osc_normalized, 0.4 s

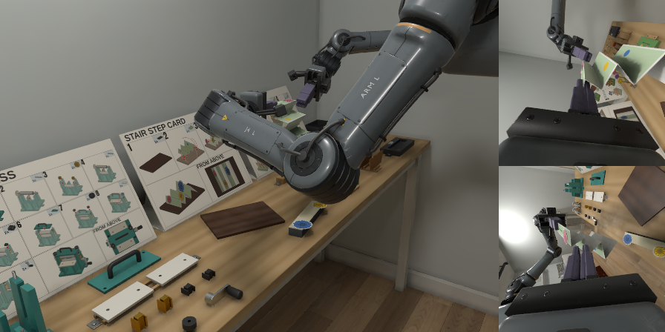R 493 -79 1133, -11 91 -39, 23 -36 -90, 6. L 500 71 1149, 16 -99 -6, -1 6 -100, 0. Base. Camera -124 979 1396, 57 -74 -35, -80 -60 -3

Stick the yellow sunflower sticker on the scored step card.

[0.021, 0.155, 0.168, 0.489, 0.080, -0.144, 0.83, 0.156, 0.136, 0.253, -0.081, 0.082, -0.197, 1.00, 0.000, 0.000, 0.000]
